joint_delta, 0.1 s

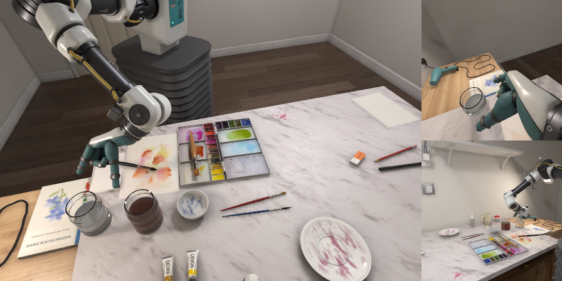R joints -32 117 90 -105 91 21, 304 -625 122, 12 -70 -71, -99 -17 0, 71, tips 15 -12 123, 15 106 124, 6 43 75, -10 40 66, -22 39 60. Torso joints 236. Camera 747 -755 577, -41 58 -70, 84 54 -5

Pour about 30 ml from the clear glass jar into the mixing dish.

R500500500501500500504t500501501i504500500m498512532r499501525l502497513
